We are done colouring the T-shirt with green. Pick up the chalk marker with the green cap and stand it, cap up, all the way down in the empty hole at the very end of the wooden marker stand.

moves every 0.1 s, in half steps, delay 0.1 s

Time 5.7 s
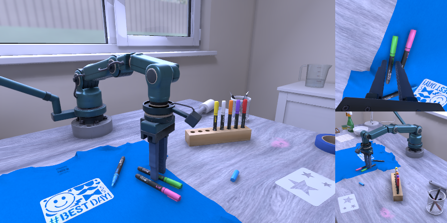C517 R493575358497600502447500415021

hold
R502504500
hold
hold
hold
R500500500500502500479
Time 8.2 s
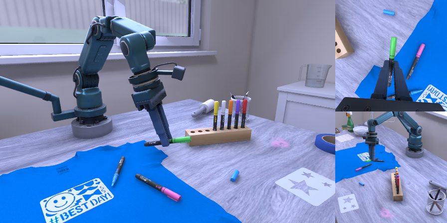C517 R500554369538592503469516406011

R539452577496468436500
R541458581496468436500
R544464582496468436500
R546470582496468436500
R545476580496468436500
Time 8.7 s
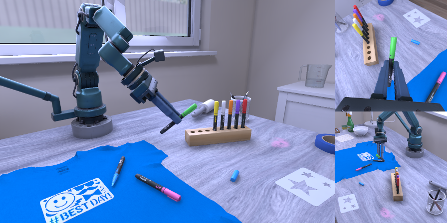C517 R509546386573567514499521402011

R543482576496468434500
R541486573496468434500
R538492565496468434500
R533496559496468434500
R529502550494472438500
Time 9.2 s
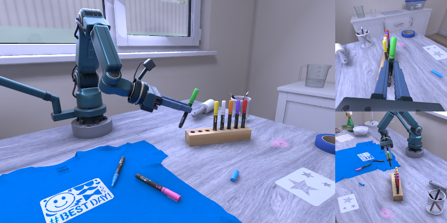C517 R517544401590529532530512405011

R522508540495476446500
R517516533496482460500
R512524525498486474500
R508520517499492486500
hold
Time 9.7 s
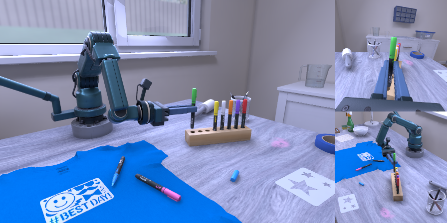C517 R520547407590505543544500410011

hold
hold
R500502500
R500504500
R500506500
R500508500
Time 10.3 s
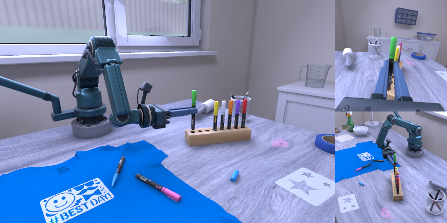C517 R521548408590504544544500410011

R500508500
R500510500
R500512500
R500514500
R500516500
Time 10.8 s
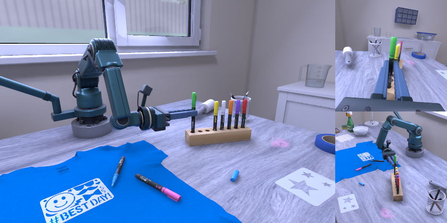C517 R521550408590504544544500410011

R500514500
R500514500
R500514500
R500516500
R500516500
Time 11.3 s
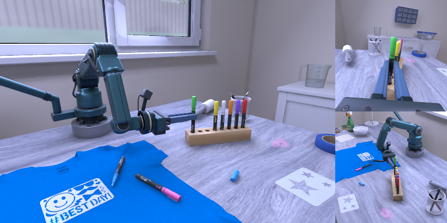C517 R521553408590504544544499410011

R500516500
R500514500
R500514500
R500514500
R500514500
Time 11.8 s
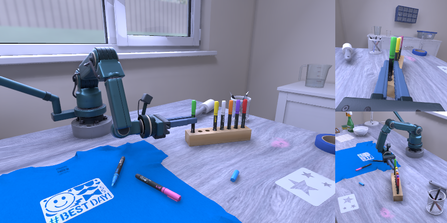C517 R521556408590504544544500410011

R500512500
R500510500
R500506500
hold
hold
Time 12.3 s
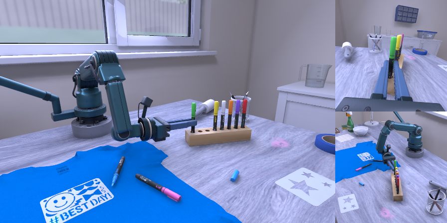C517 R521558408590504544544500410011

R500504500500500500525
hold
hold
hold
R496498498
R483492493
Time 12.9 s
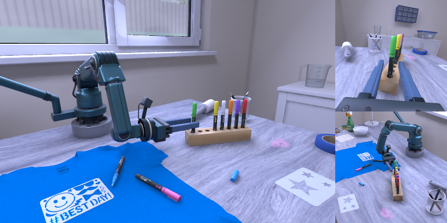C517 R521558408590504544544499410036

R468480485
R454464476
R445446473
R445430473
R452422478
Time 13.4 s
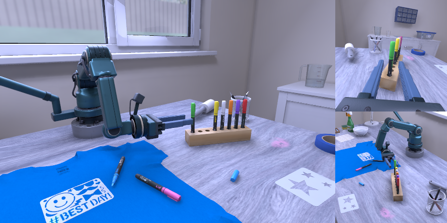C517 R513552404590504544544499410036

R464428483500500500500
R475444490
R488468495
hold
hold
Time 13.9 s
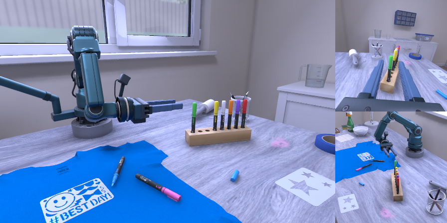C517 R507540401590504544544499410036

R500498500
hold
hold
hold
hold
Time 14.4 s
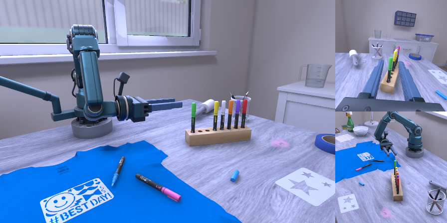C517 R507540401590504544544500410036

hold
hold
hold
hold
hold
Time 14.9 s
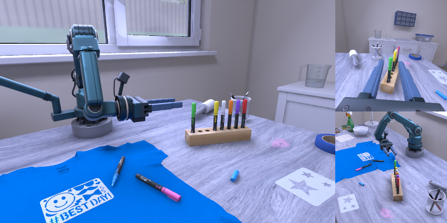C517 R507540401590504544544500410036

done
